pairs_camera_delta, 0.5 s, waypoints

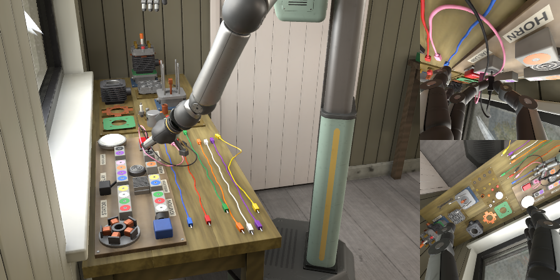R -187 -488 1584, 1 90 43, -24 42 -88, 126, tips 0 -75 145, 23 74 147, 0 74 147, -23 74 147. L -191 13 1420, -55 37 75, -64 39 -66, 6, tips 0 14 144, 23 -76 146, 0 -9 147, -23 -76 145. Base. Camera 686, -1 -90 -43

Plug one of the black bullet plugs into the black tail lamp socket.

R: position x=+0 y=+0 z=+0 | L: position x=+1 y=+6 z=+4 rotation rx=+0.1 ry=+0.0 rz=+0.0 grip=-6 thumb thumb_x=+0 thumb_y=-18 thumb_z=-8 index index_x=+0 index_y=-1 index_z=-1 middle middle_x=+0 middle_y=+28 middle_z=-16 ring ring_x=+0 ring_y=-1 ring_z=+0 | base forward=+0 left=+0 turn_left=+0.0
